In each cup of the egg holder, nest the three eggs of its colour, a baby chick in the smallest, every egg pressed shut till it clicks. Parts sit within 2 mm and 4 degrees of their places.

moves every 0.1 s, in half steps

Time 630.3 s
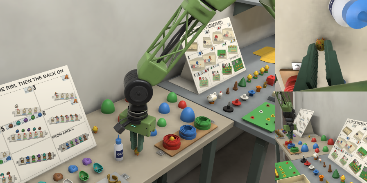C528 R501672468500600500414500550014e575520472

hold
hold
R500498500
hold
R500498500
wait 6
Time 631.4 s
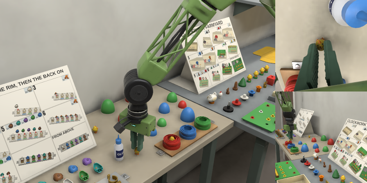C528 R501672468500600500414500550012e576520472

R500494500
R500488500500498500500
R502482500500494500500
R504476502500490500500
R512468507500482500500
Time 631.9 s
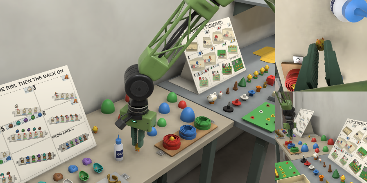C528 R502667468500600500411500545012e578518472

R521464513500474500500
R533468518500468500500
R544474523500464500500
R548480527500464500500
R550486529500466500500
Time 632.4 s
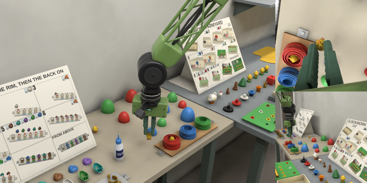C528 R513660474500600500401499515012e587509476

R550492529500464500500
R552494529500464498500
R550496529502464498500
R552498531502466500500
R552500529500466500500
